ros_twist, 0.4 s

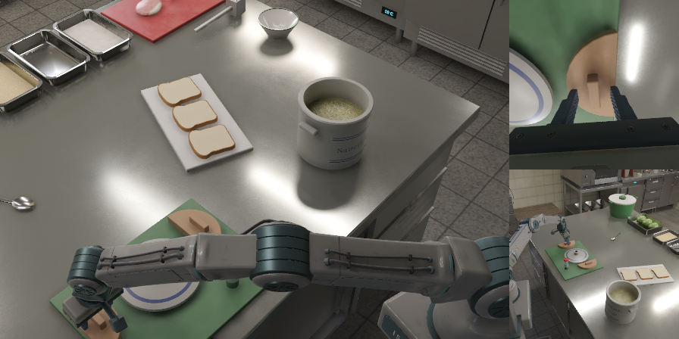R 653 -451 55, 6 -25 -97, 97 25 -1, 48. Base. Camera 727 280 1159, -37 -59 -71, -85 53 0

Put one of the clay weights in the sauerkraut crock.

twist: {linear: {x: 0.002, y: 0.000, z: -0.002}, angular: {x: 0.00, y: 0.00, z: 0.00}}
gripper: {position: 0.008}
cmd_vel: {linear: {x: 0.000, y: 0.000}, angular: {z: 0.000}}
